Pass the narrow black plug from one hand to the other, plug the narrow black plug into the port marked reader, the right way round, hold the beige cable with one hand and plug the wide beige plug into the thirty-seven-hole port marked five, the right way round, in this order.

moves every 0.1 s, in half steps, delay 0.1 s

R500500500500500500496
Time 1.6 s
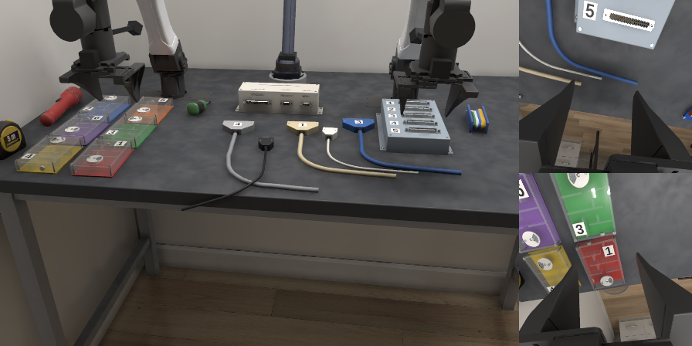C529 R429582487501600502599499484075 L574584464499600502599501484075

R511498494497500501500 L493498501
R530492486493498506493 L481498503503500503500
R558488476488498508500 L470496505504500506500
R587484469483496510495 L455496505503502508500
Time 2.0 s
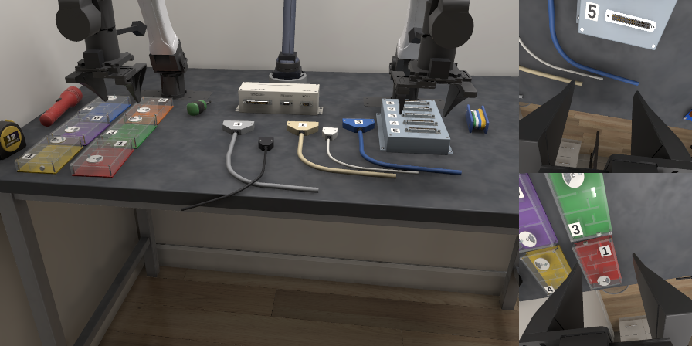C529 R432582486500600501599500484066 L573583464498600502599502484075

R602484469481494509500 L448498506503502508500
R607488477482494508496 L445500507503502508500
R606492484482494506500 L447498508504500510500
R604498489481496505495 L449496509504500510500
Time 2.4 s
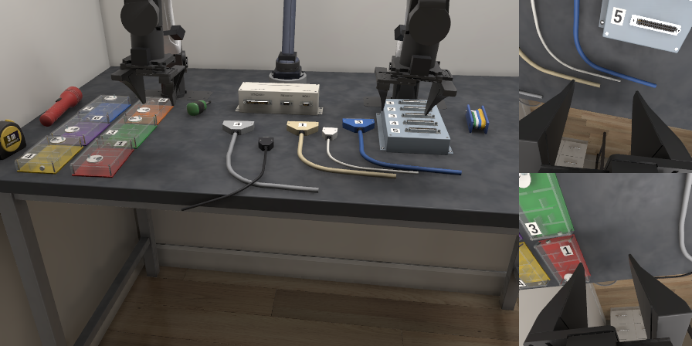C529 R452583482495600493599504488057 L564582465493600503598507483075

R604504496481496503500 L449494509505502509500
R607514503481496503496 L445494512505502509500
R606518510484496502500 L447494513505502509500
R604522515485496500500 L448494515505502509500
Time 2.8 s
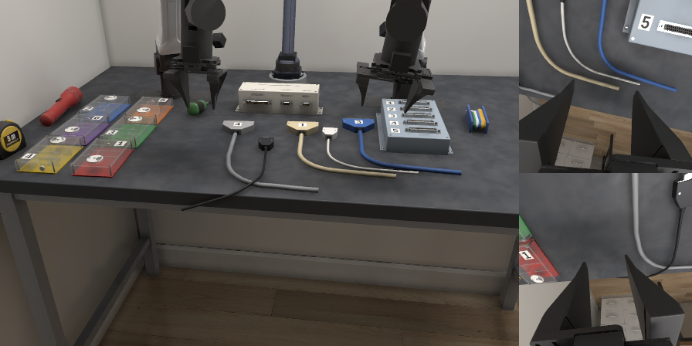C529 R473585481494598483600505491048 L555581467488599504597513482075

R600522520484496498500 L448494515505502509500
R600528526484496496500 L447494517505502509500
R592528530486496496500 L453494515505500509500
R580526527488496497500 L457494515506500507500
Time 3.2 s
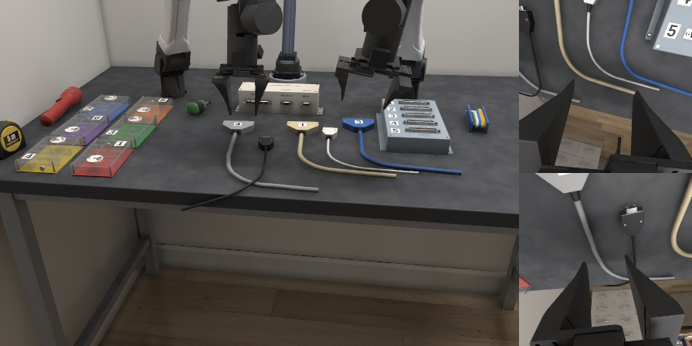C529 R493591485497597474600502494048 L546579469483598506596518480075

R564526522490498498500 L464496513507500505500
R545528517494498500500 L472498510505502504500
R525526513 L482500508
hold
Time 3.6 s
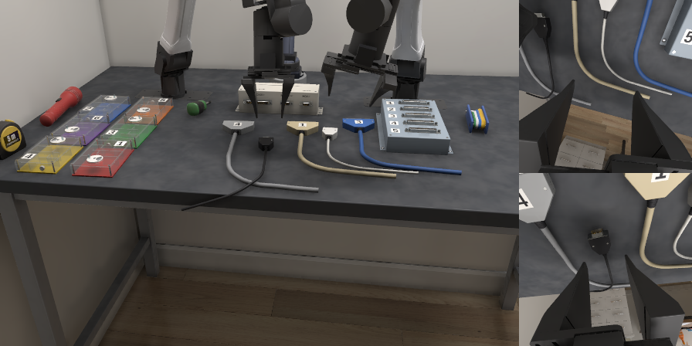C529 R505594489500595468600499496048 L541578471480598507596521480075

hold
hold
R492532503503500503500
R484550502506500502500
R481566503507498503500
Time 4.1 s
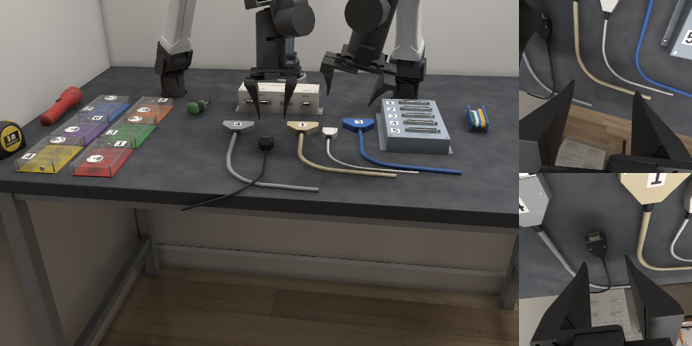C529 R505595489500595468600499496048 L541578471480598507596521480075

R482570497
R485558494504500502500
R490544494
R495528496
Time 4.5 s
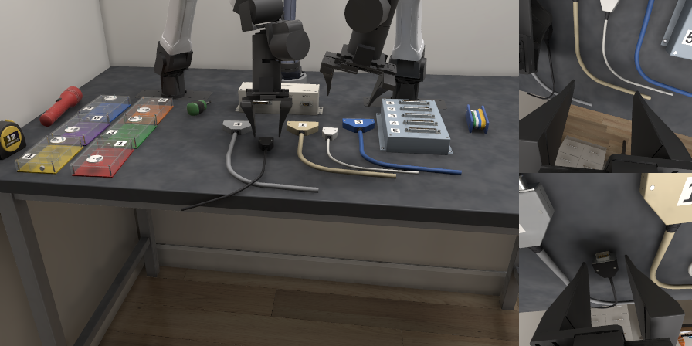C529 R502606489499596471600500497048 L541578471480598507596521480075

hold
hold
R497516501501500503500
R496518500501500503460
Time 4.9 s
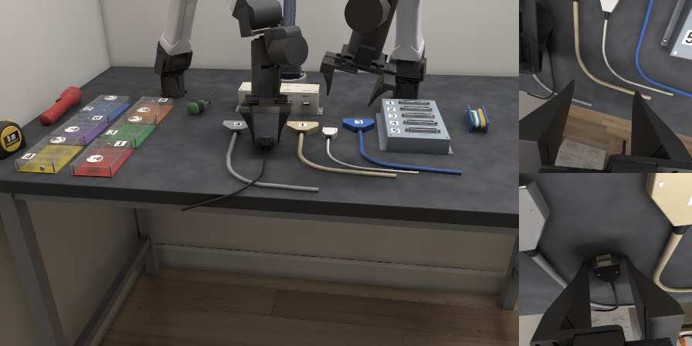C529 R502607488499595470600500497048 L540578471480598507596521480075

R494516500501500503460
R497514501501500503460
hold
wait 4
R496478500499500502500 L476498512505500504488
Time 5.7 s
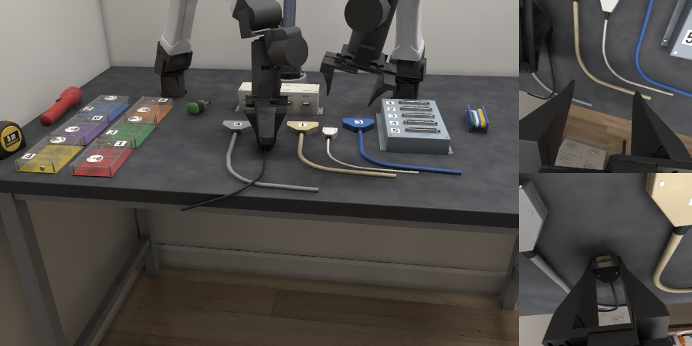C529 R502608488499595470600500497031 L540578471480598507596521480075

R497446501498500499500 L457494521508502508475
R505426509492502488500 L434488533509504510500
R516420520484504476500 L420482542510504513488
R516428528478506469500 L414480551512504514500
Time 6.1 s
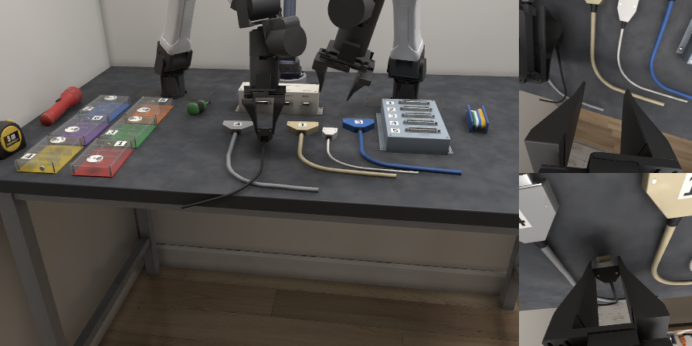C529 R502601490501595469600497496031 L532577475476596510594526478040

R517448537479506467500 L415478553514504514488
R516464544480506466500 L417478559514504512500
R515472543481506468500 L423480559515504511500
R514474538482504471500 L433496552511504511500
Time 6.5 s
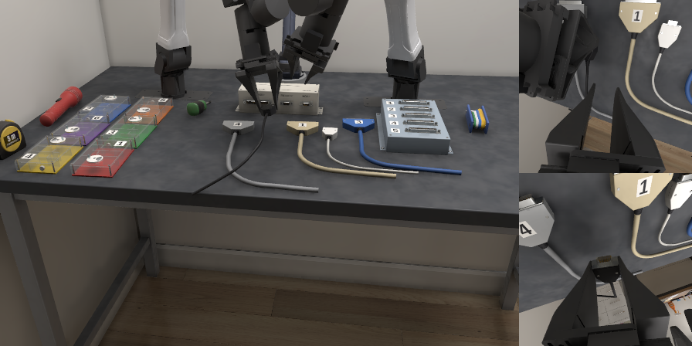C529 R504592497519588456597476493031 L517572485467593517591536478026

R515474532485504474500 L447514539505504509500
R512478524487504479500 L465526527502502505500
R508484518489502485500 L480522518
R505490509 L489510511
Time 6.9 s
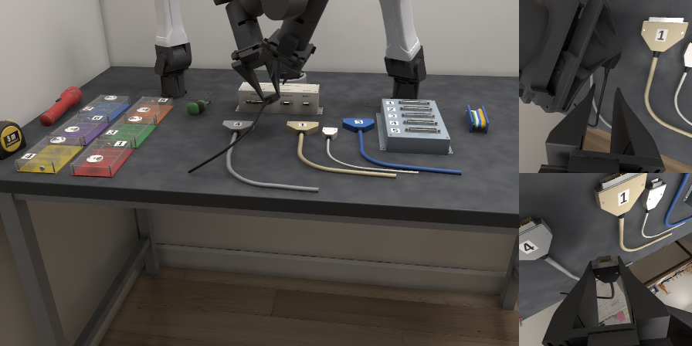C529 R506588502529580447592462493031 L508575491464591521589540477026

R503492503496500494500
L495494507
hold
L495498507
L490522509502500496500
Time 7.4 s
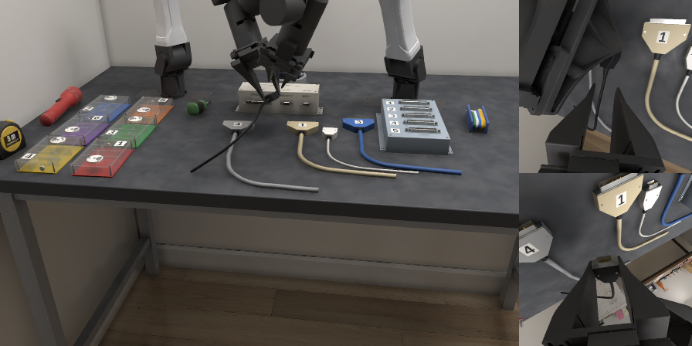C529 R506588503530579447592461494031 L508576491464591521589540477026

L484546513506500490500
L482552512
L486550507503500493500
L488538508
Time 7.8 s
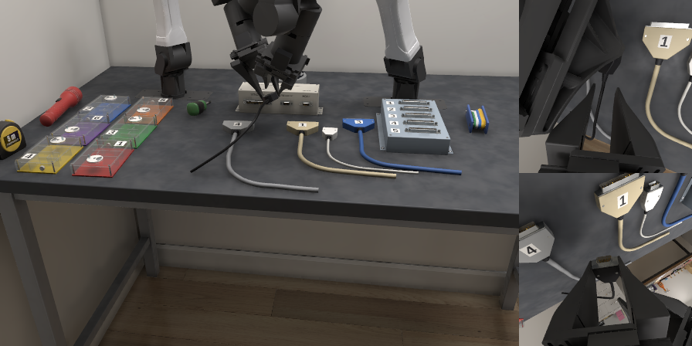C529 R506589503530579447592461494031 L506581493467592523590538478026

hold
hold
hold
L498522504
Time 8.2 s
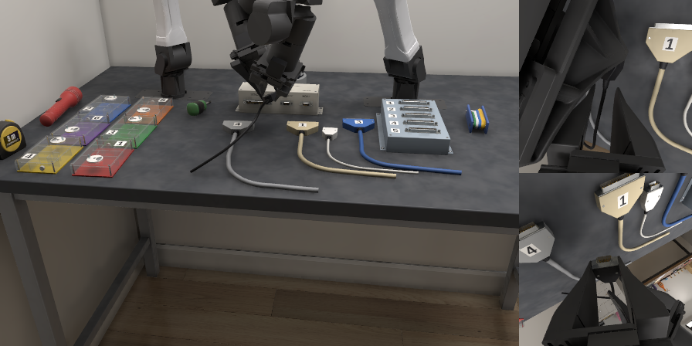C529 R506589503530579447592461494031 L504584494468592523590537477026

L496526505
L495530507501498498500
L494528504
hold
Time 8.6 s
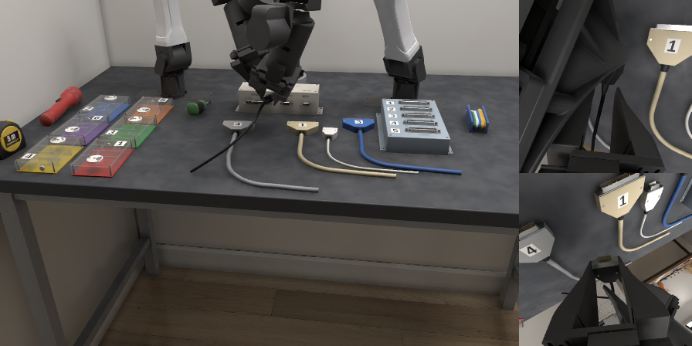C529 R506589503530579447592461494031 L504587494468592523590537478026

L497508503
hold
L499508502498500499474
L499508502
hold
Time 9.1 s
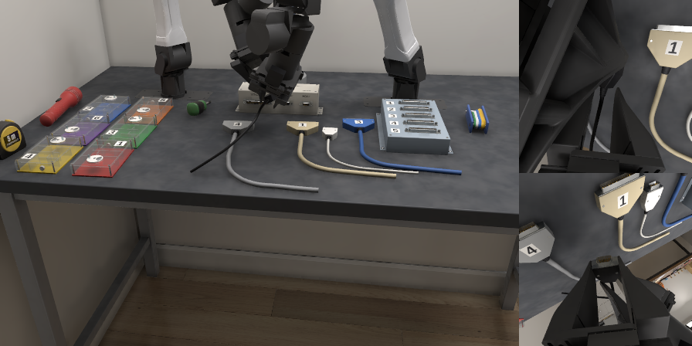C529 R506589503530579447592461494031 L504588494468592523590537478020

hold
hold
hold
R504490495495502496515
hold
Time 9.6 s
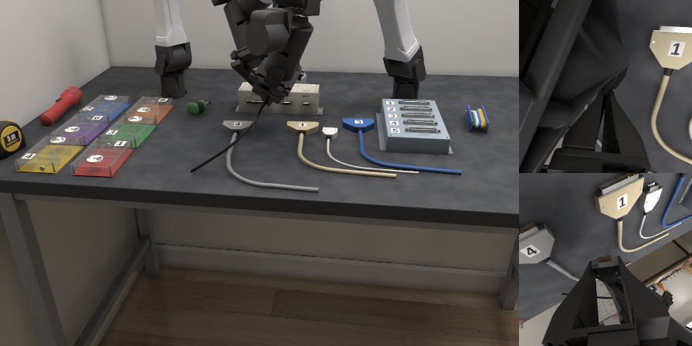C529 R506589503530579447592461494032 L503588495467591524590538478007

hold
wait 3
R496470505
R485450515494502498500
R458440532497500501500
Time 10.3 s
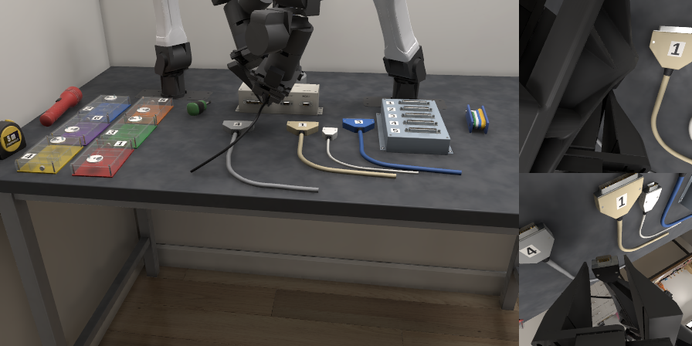C529 R506588504531579447592460494046 L503588495467591524590538478007

R436442538498496504500
R418450516496492505500
R409462484492488508500
R403476462494486515500
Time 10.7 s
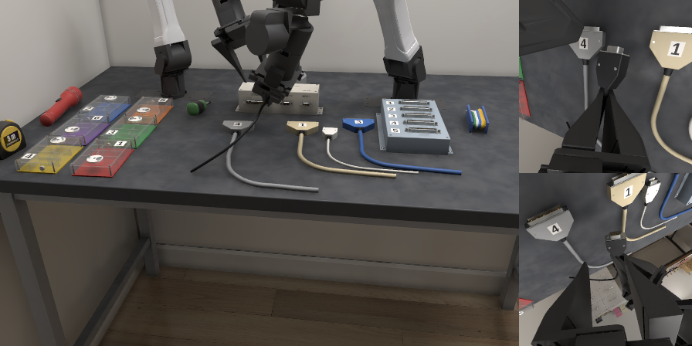C529 R495578509530579446592462497046 L503588495467591524590538478007

R412482452493482517500
R427480431489480515500
R438482414485478515500
R441490408484478517500
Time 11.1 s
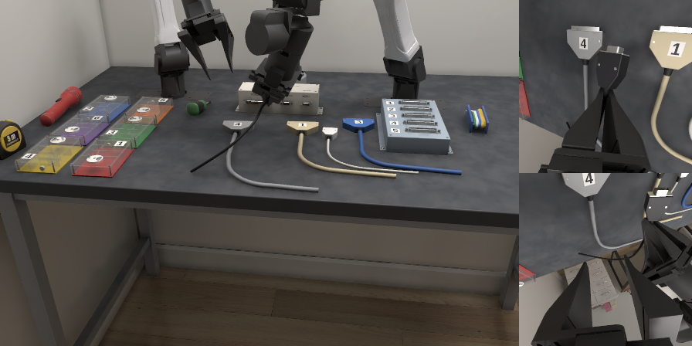C529 R478574499528579445596472509046 L503588495467591524590538478007

R436494408486478518500
R431494411486480518500
R428494412486480518500
R433494422487482516500
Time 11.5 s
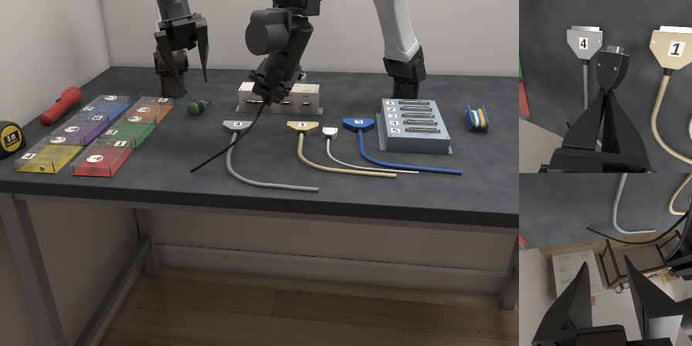C529 R465574483526578442596486524046 L503588495467591524590538478007

R442496432488484514500
R454496448489488511500
R467498460492492508500
R483496473
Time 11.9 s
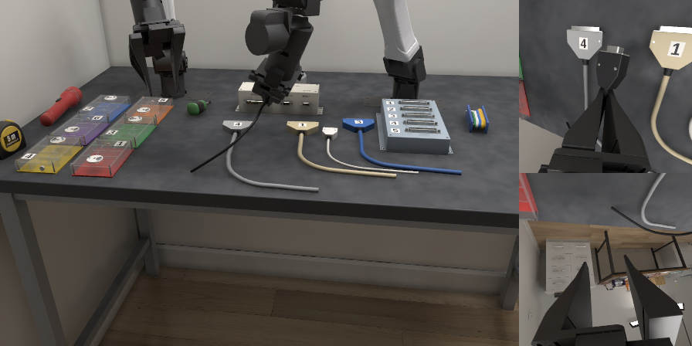C529 R454574471524576440594498534046 L503588495467591524590538478007

hold
hold
hold
L505502504500502504500
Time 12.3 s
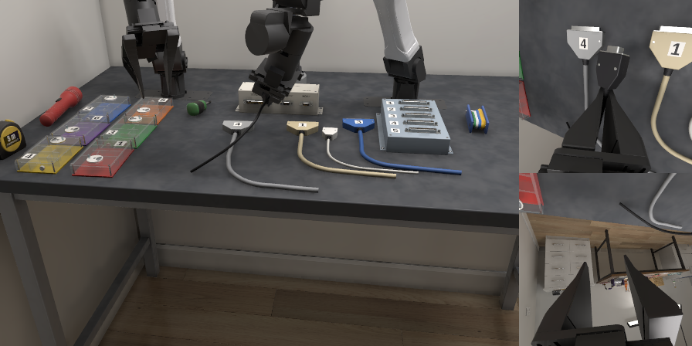C529 R452574469523576439594500535046 L503588495467591524590538478007

L507500509503502514500
L509504519508504523500
L513508521509502530500
L513510521510500532500
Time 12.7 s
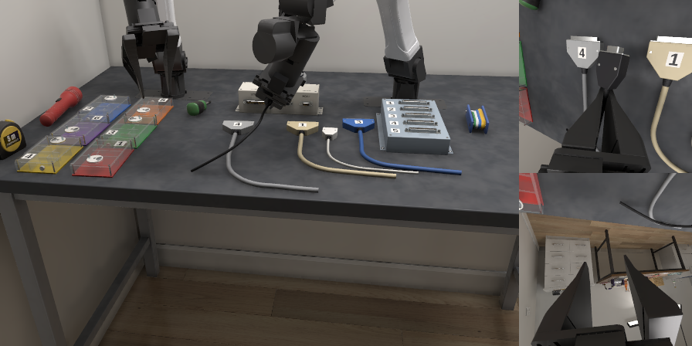C529 R452574469523576439594500535046 L505591498461587529586546479007

L512510522512502533500
L512512524512502533500
L513514527513502531500
L515516532513502531500
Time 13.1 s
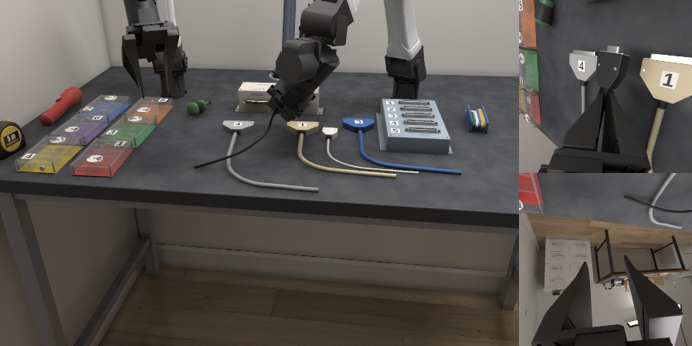C529 R452574469523576439594500535046 L507596502445575536576563484007

L514514534511502531500
L512514544508502523500
L507510551505502513500
L506506544501500507500
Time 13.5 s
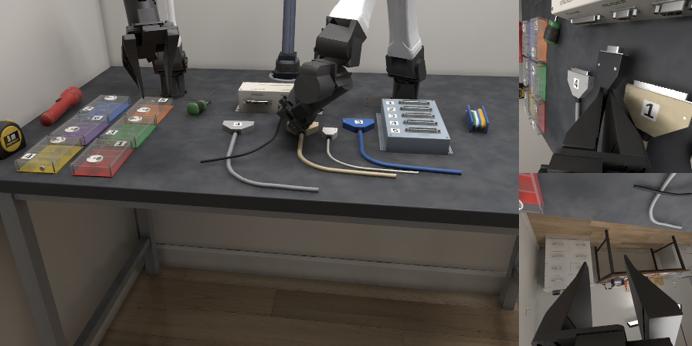C529 R452574469523576439594500535046 L510601510436564543566574488007

L503502534
L500498522
hold
hold
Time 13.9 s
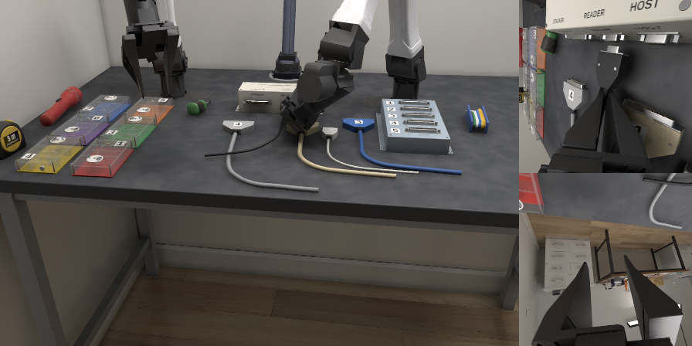C529 R452574469523576439594500535046 L511603515435563543565575489007

hold
L494488504499500497500
L494486504501498492500
hold
L496490500
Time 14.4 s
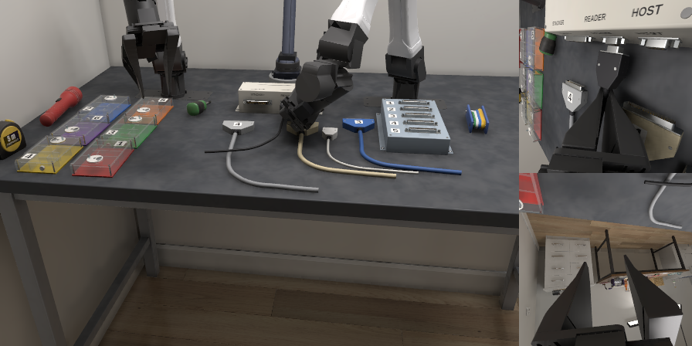C529 R452574469523576439594500535046 L511603516437564543568573490007

L497492501
L497494503
L498496506
L501496509
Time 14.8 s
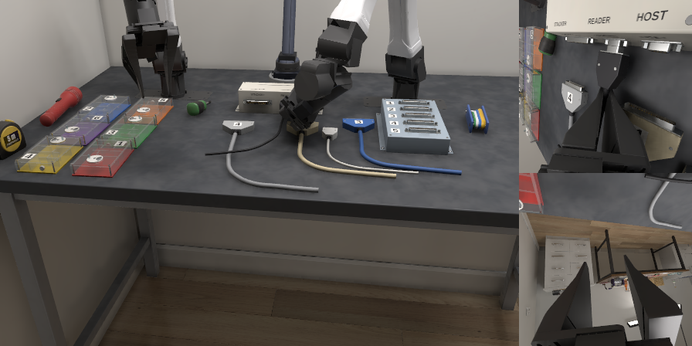C529 R452574469523576439594500535046 L511602516437565543568573490007

L502496512500500500500
L504496517503502499500
L504496517503502497500
L504496517
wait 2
L508494534515504495500
L514490549525508491500
L518488566537510489500
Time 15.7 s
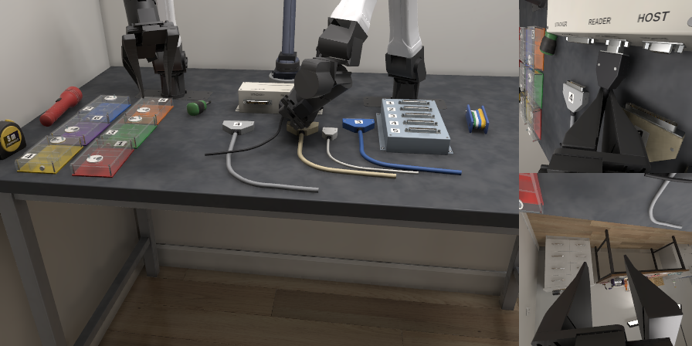C529 R452574469523576439594500535046 L511602517437565543568573490007

L521484580547512487500
L527480596553510483500
L534476610557510483500
L540474616558508481500
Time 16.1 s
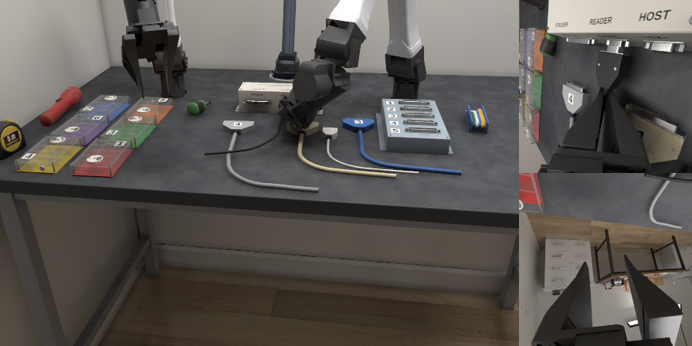C529 R452574469523576439594500535046 L511602517438564546568573491007

L545472621560506480500
L542470622563512479500
L539470625566518476500
L540468623565516475500
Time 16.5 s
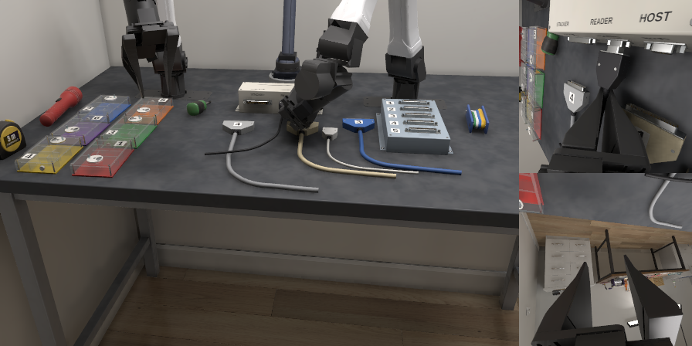C529 R452574469523576439594500535046 L511602518437563545567573491007

L542470617561510478500
L536474602551508482500
L528478583540508486500
L519484564530508491500
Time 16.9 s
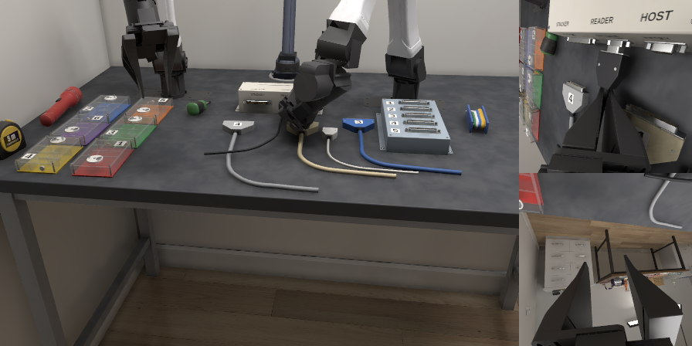C529 R452574469523576439594500535046 L511602517438564545568573492007

L511490546522506494500
L504494526512504496500
L499498508504502500500
L495502496500502500500
L494506484496500500500
L494504484496500500500
L496502494
L501500509504502500500
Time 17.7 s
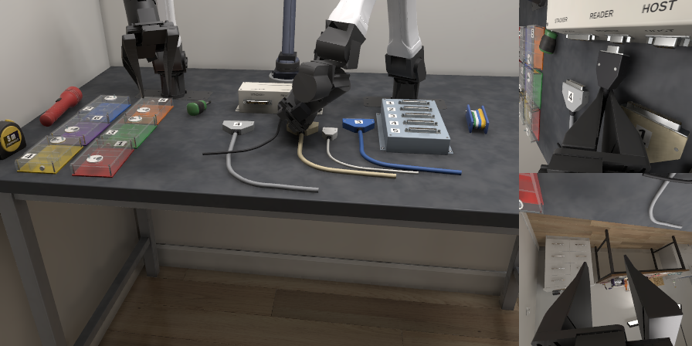C529 R452574469523576439594500535046 L510603515437564543568573491007

L507500520510502498500
L507500520510502496500
hold
L504502512505502498500
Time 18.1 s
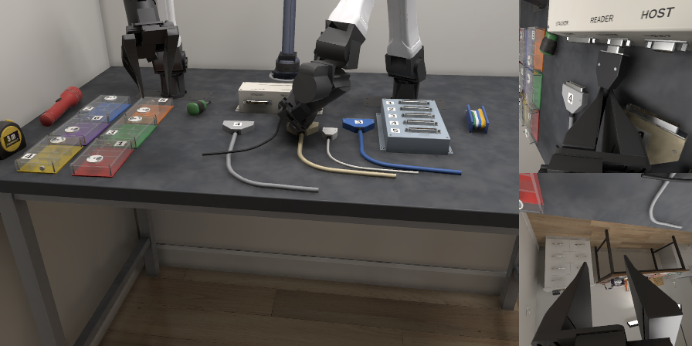C529 R452574469523576439594500535046 L510602517437564545568573492007

hold
R500498494498498499500 L502498510
R498504504502494501500 L498484490504502500500
R496510516506490500500 L493466469501502498500
R494514524508486501500 L494442463491502490500
R494514526507482503500 L501430466481502479500
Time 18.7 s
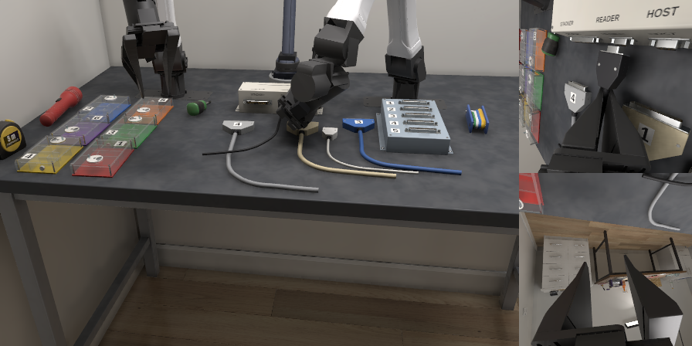C529 R451574470524577441592500538046 L510600515438564546568572491007

R493516527507480503500 L512434477476502470500
R492516529507478503500 L515440485474502468500
R494516530507478503500 L516448492474504468500
R494514530507478503500 L517456490474504468500
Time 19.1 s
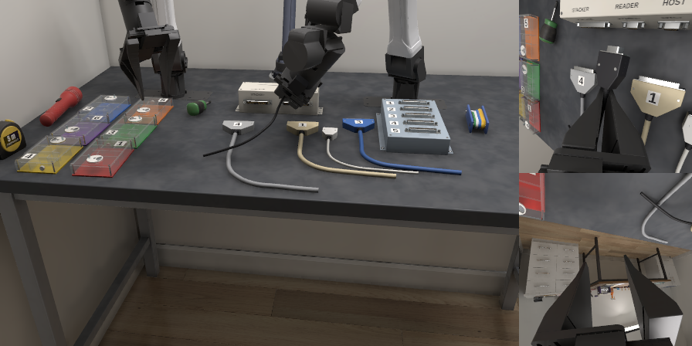C529 R450576474529579447587501549046 L511590509452579538581557483007

R494514530508478501500 L521466487473504467500
R492514529508480501500 L521474485473504467500
R495514528506480500500 L524480484473504467500
R495514528506478500500 L523484481473504467500
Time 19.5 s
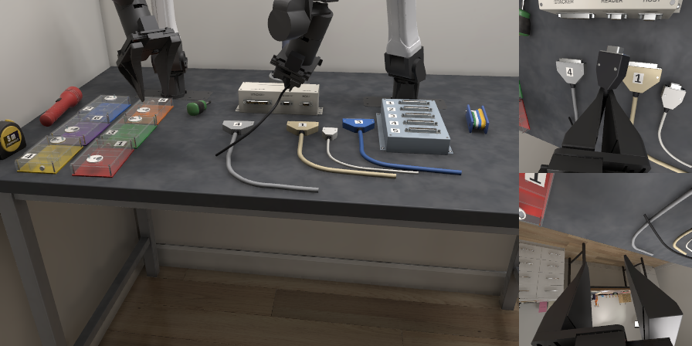C529 R449578477534582453580501560046 L515585507470592526589537474007

R497514529504478500500 L524490480473504467500
R496514531504478500500 L524494478473506467500
R498512530505478498500 L524496478473506467500
R497508529503476497500 L523496477470506468500
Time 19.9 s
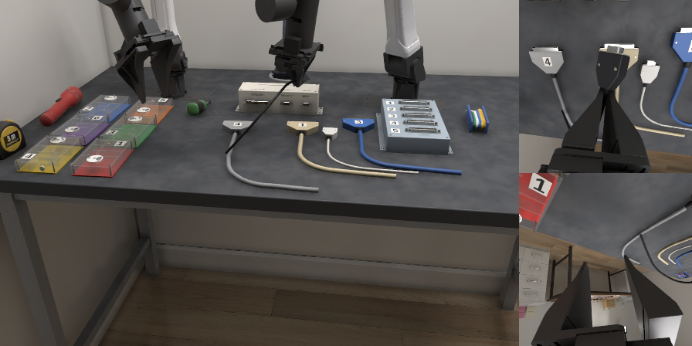C529 R448581482540583461570501572046 L520582503493600507593509465007

R497506527503478497500 L521494476469506470500
R499508528503478497500 L520492474468506472500
R501508529504478495500 L520492472468506474500
R500508526502478494500 L520494472468506474500
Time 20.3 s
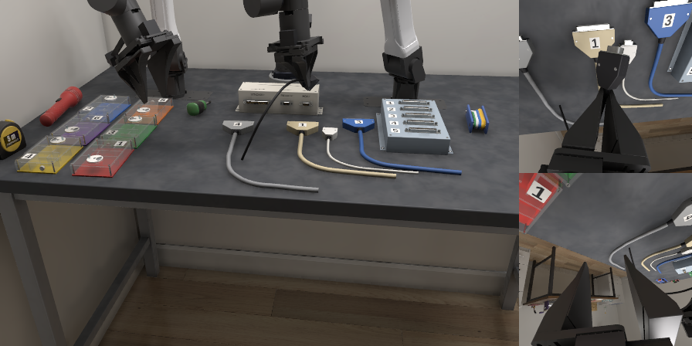C529 R447581486545583468558499581046 L525581498513598486591483462007

R500508526500478494500 L522498474468506472500
R502508527501478492500 L522500474469508470500
R506506528501480492500 L517498475466508473500
R506504528501480492500 L513496473464508476500
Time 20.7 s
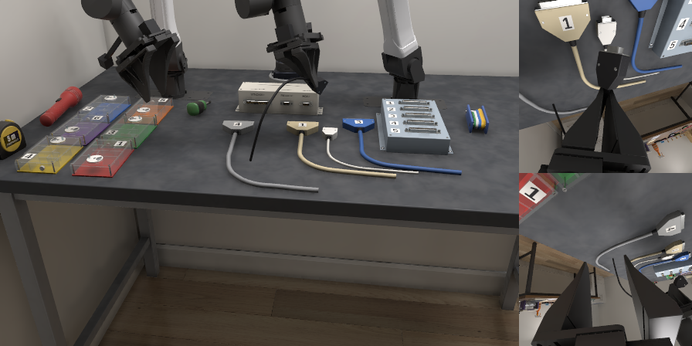C529 R447582489552581474546499589046 L529579493527590465585460464007

R506506526499480491500 L509494473464510476500
R504506526500480489500 L507490473464510476500
R505506524502482490500 L505490478467510480500
R504506521502484490500 L503490482472508484500
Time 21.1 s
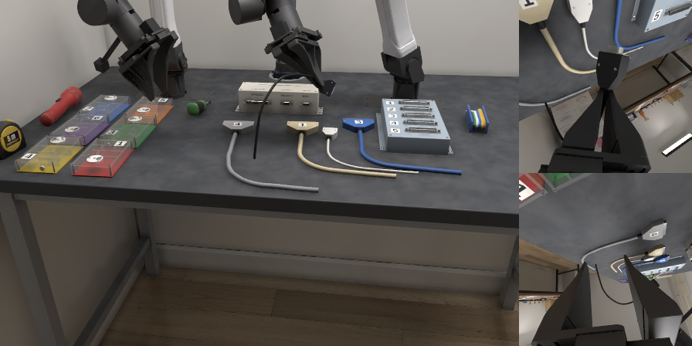C529 R448582493559578480533499594046 L531577487536574443575441471007

R504508517503488493500 L502494486478506486500
R502506512502492494500 L500496489482504490500
L498502495490502494500
L499504497
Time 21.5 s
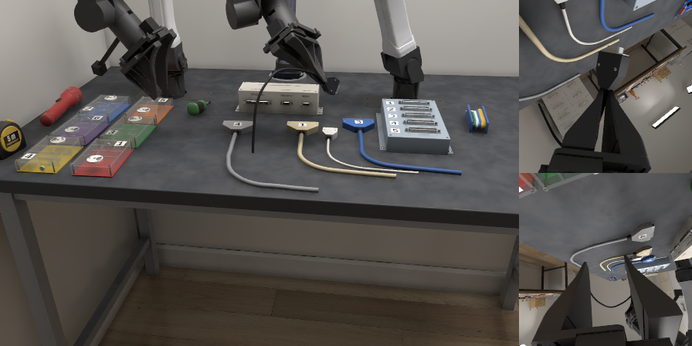C529 R448582496563576485525498597046 L531574484539562432569432477007

hold
hold
hold
hold
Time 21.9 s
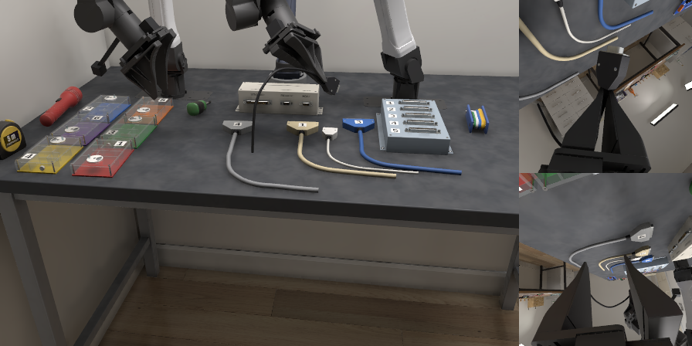C529 R448582496563576485524498597046 L531574484539561431569431478007

hold
L501506498
L512510498501498503500
L528516501504494506500
L545524501507490509500
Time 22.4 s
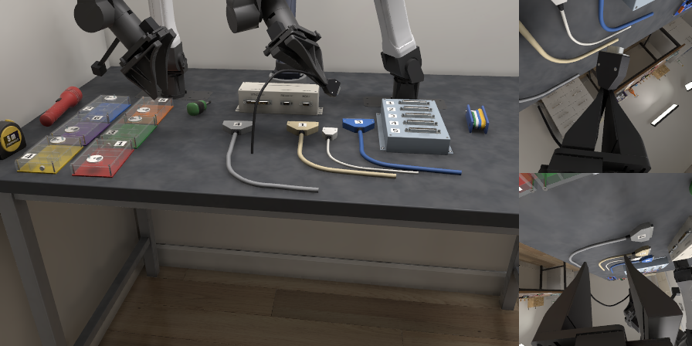C529 R448582496563576485524498597046 L533576484540562432569431478007

L557532498508486512500
L550542499511484515500
L530550506514486514500
L488546514516494509500
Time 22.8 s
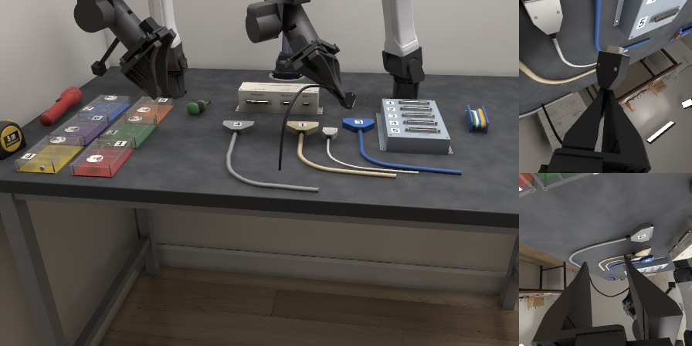C529 R448582496563576485524498597046 L542584485541569440575437480007

L451540523517500505500
L431534521517502505500
L417530522516504504500
L415524523516506504500
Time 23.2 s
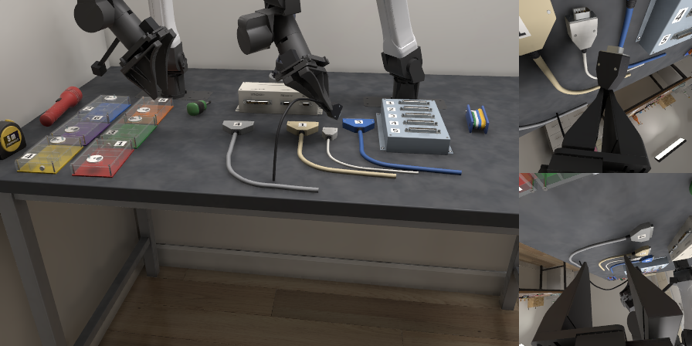C529 R448582496563576485524498597046 L533591488539576448578442474007

L416522524517506505500
L420518525519506506500
L421518523519506506500
L421520523519508506500
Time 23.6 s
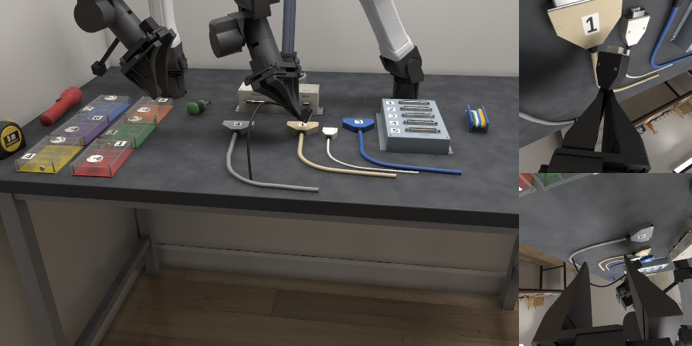C529 R448582496563576485524498597046 L518594492534582455579449466007

L426524521522508505500
L437530517521508507500
L448538511520506508500
L464536509517506507500
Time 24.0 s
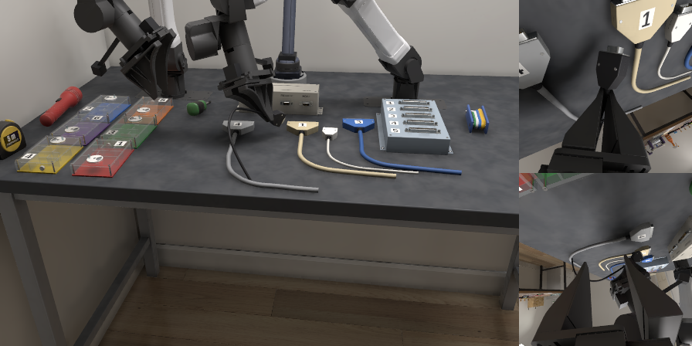C529 R448582496563576485524498597046 L505598494528589464580458457007

L473530508513506505500
L482520506
L488512502
hold
